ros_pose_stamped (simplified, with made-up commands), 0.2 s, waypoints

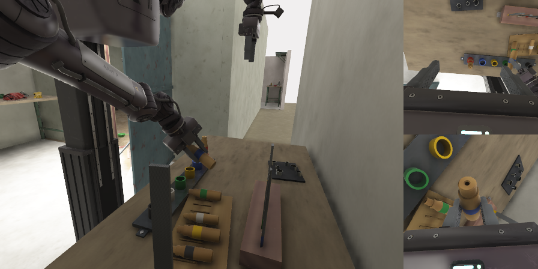R 295 56 135, 41 47 -78, 46 63 63, 32. L 398 292 449, 0 0 -100, 0 -100 0, 110. Base. Camera 505 -512 379, -33 90 -28, 94 34 2
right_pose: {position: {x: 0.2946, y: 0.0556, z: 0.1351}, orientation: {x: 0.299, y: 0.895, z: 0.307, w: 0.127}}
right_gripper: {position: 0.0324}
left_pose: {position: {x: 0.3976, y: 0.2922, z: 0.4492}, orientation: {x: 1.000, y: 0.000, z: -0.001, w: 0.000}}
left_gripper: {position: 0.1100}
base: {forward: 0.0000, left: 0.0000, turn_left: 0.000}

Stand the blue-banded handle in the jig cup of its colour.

right_pose: {position: {x: 0.2863, y: 0.0723, z: 0.1360}, orientation: {x: 0.357, y: 0.868, z: 0.335, w: 0.085}}
right_gripper: {position: 0.0224}
left_pose: {position: {x: 0.3976, y: 0.2921, z: 0.4492}, orientation: {x: 1.000, y: 0.000, z: 0.000, w: 0.000}}
